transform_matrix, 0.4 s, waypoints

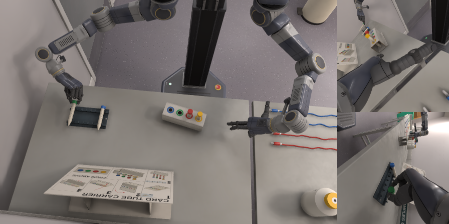R 420 -596 58, 67 -2 -74, 6 100 3, 8, tips 15 30 124, 15 62 126, 7 44 65, -10 41 58, -21 41 52. L 493 218 51, 2 7 -100, 24 97 7, 64, tips 123 -19 41, 21 -42 64, 4 -153 102, -16 -136 102, -17 -40 55. Base. Camera 913 -134 1156, -40 -2 -92, -8 100 1
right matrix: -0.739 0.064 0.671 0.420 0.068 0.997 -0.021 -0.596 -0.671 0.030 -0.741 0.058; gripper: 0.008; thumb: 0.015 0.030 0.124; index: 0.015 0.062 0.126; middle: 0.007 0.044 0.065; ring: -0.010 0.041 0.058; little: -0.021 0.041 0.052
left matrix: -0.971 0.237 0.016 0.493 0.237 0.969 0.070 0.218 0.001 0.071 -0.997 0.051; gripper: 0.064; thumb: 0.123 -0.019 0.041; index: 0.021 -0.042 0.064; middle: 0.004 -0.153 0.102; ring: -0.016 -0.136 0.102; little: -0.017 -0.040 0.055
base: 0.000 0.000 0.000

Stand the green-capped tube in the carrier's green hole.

right matrix: -0.828 0.224 0.514 0.415 0.269 0.963 0.013 -0.517 -0.492 0.148 -0.858 0.105; gripper: 0.000; thumb: 0.017 0.045 0.119; index: 0.018 0.048 0.120; middle: 0.007 0.045 0.062; ring: -0.010 0.042 0.057; little: -0.021 0.042 0.051
left matrix: -0.971 0.237 0.016 0.493 0.238 0.969 0.068 0.218 0.001 0.069 -0.998 0.051; index: 0.021 -0.042 0.063; middle: 0.003 -0.154 0.102; ring: -0.015 -0.137 0.102; little: -0.017 -0.040 0.054
